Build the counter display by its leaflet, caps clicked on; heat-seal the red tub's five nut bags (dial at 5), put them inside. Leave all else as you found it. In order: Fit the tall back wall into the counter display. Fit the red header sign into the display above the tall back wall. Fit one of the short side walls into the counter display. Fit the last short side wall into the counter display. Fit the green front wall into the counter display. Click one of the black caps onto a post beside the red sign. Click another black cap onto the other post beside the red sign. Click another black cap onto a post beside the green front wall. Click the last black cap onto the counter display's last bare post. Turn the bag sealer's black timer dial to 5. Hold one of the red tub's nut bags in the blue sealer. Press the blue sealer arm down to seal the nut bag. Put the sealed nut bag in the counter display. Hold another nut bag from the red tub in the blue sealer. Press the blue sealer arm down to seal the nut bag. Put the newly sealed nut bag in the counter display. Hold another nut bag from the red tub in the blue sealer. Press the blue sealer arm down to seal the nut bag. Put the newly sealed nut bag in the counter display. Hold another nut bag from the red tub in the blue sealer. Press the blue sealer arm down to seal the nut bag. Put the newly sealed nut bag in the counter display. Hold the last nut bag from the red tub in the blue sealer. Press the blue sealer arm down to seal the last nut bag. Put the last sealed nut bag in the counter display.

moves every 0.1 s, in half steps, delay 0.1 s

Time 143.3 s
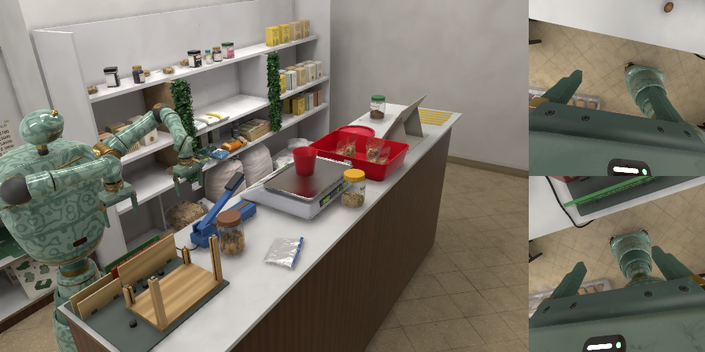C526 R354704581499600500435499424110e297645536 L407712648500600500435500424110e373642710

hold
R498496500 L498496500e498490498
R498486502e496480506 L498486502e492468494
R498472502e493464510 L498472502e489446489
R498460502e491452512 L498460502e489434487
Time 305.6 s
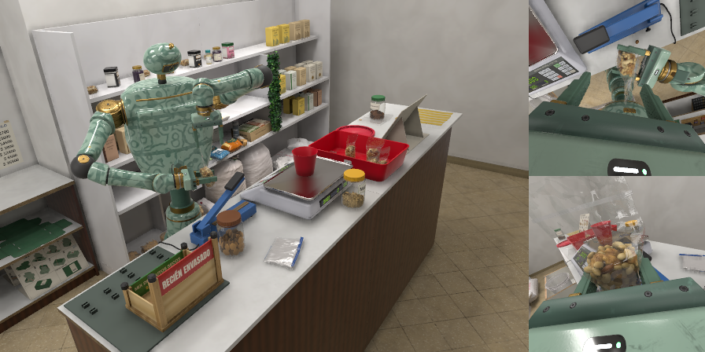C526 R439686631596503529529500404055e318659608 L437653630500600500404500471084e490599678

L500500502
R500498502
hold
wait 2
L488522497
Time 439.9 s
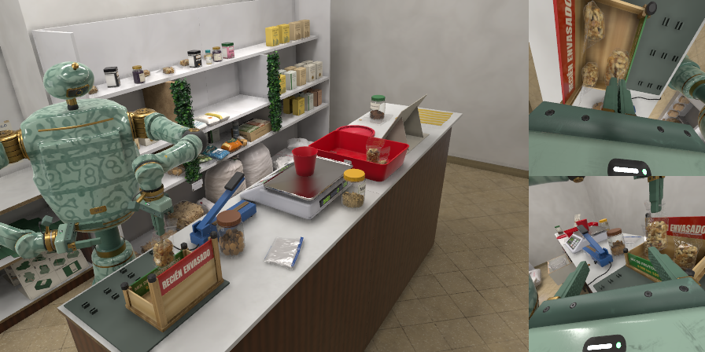C526 R354687537595504530530500404100e245639520 L408680519500600500421500561002e430632588

hold
hold
hold
hold
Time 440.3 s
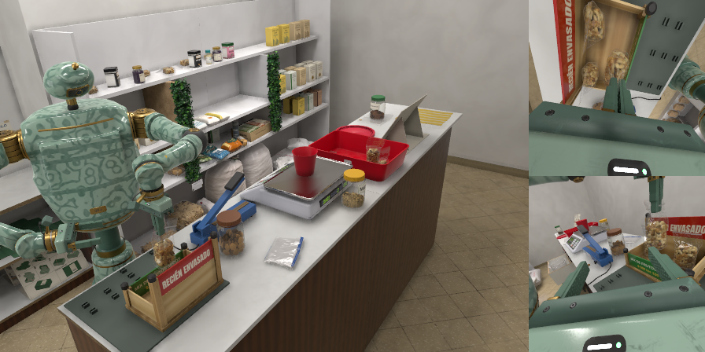C526 R355687537595504530530500404100e245639520 L408680519500600500421500561002e430632588

hold
hold
hold
hold
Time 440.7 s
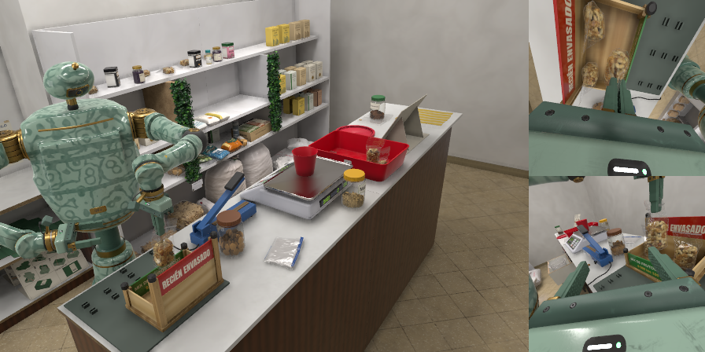C526 R355687537595504530530500404100e245639520 L408680519500600500421500561002e430632588

hold
hold
hold
hold
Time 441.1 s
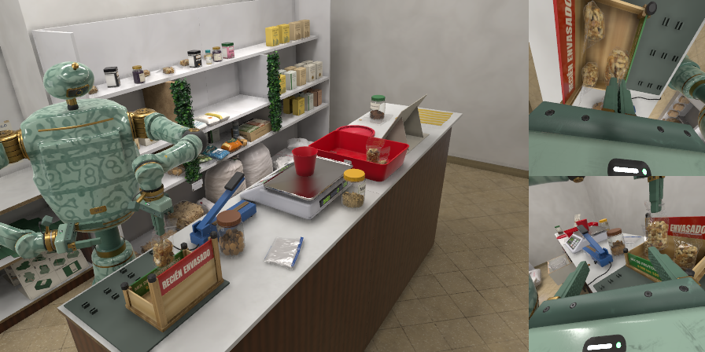C526 R355687537595504530530500404100e245639520 L408680519500600500421500561002e430632588

hold
hold
hold
hold
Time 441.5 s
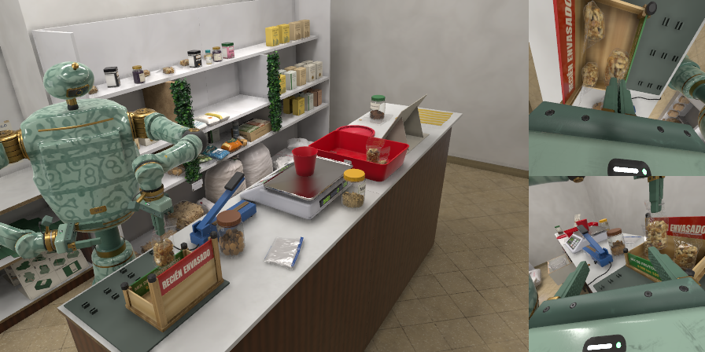C526 R355687537595504530530500404100e245639520 L408680519500600500421500561002e430632588

hold
hold
hold
hold
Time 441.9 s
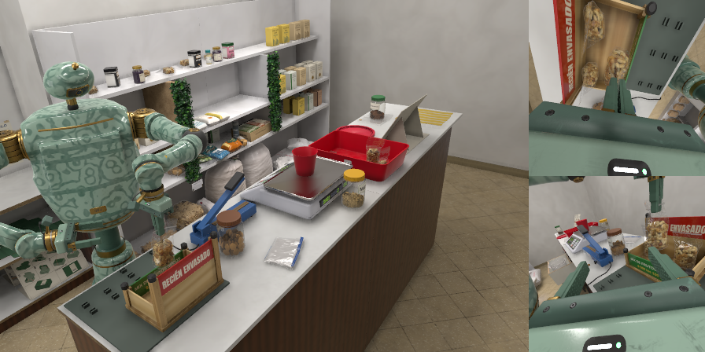C526 R355687537595504530530500404100e245639520 L408680519500600500421500561002e430632588

hold
hold
hold
hold
